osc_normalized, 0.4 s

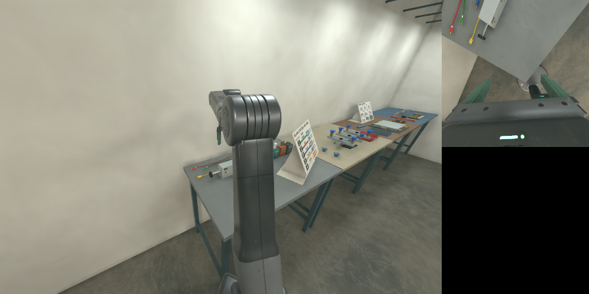R 540 259 393, 0 0 -100, 0 -100 0, 110. Base. Head 23 28. Camera -87 41 732, 81 35 -47, 40 -92 0

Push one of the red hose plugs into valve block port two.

[0.003, -0.011, 0.001, 0.000, 0.000, 0.000, -1.00, 0.240, -0.339, 0.110, 0.000, 0.000]
